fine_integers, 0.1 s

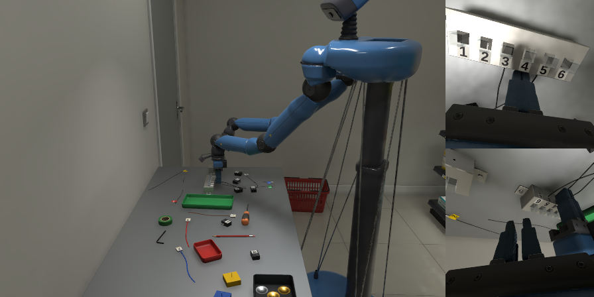R 700 37 112, 21 55 -81, -93 36 0, 13. L 625 119 30, 0 -1 -100, 54 -84 1, 1. Base. Camera -445 1724 853, 52 -80 -32, -84 -54 -2
69994,3743,11183,-14561,21311,4740,1254,62516,11912,3015,30076,8884,-18,123,0,0,0

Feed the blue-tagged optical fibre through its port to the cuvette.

69994,3740,11183,-14562,21312,4739,1255,62616,11979,2977,30077,8899,-24,295,6,-17,-3
